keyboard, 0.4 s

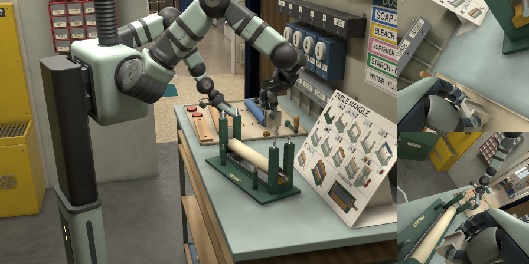R 194 479 1312, 0 100 1, -37 0 93, 24, tips 13 20 104, 18 57 105, 4 57 105, -10 56 102. L 102 696 1739, 0 100 0, -98 0 19, 24, tips 14 -20 104, 17 -57 105, 3 -56 105, -11 -55 102. Base. Camera 1605, -1 38 93, 100 3 0

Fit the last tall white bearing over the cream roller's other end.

R> x15 L> a7 r66 w3 e1 x15 index 0 1 0 ring 0 -1 1
